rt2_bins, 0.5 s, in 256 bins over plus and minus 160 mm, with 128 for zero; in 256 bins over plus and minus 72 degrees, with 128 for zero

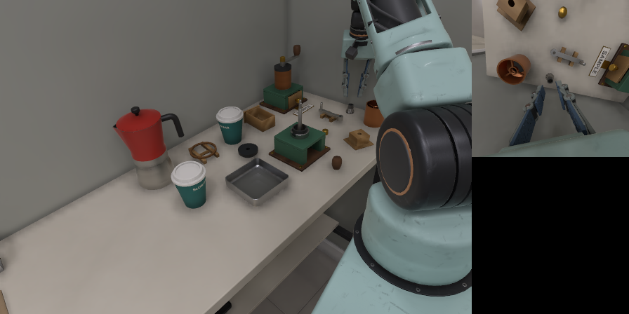R 323 -605 83, 6 -14 -99, 94 33 1, 30. Base. Camera 29 334 543, 53 -61 -59, -80 -60 -10

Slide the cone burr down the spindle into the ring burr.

0 128 129 116 128 128 128 199 128 128 128
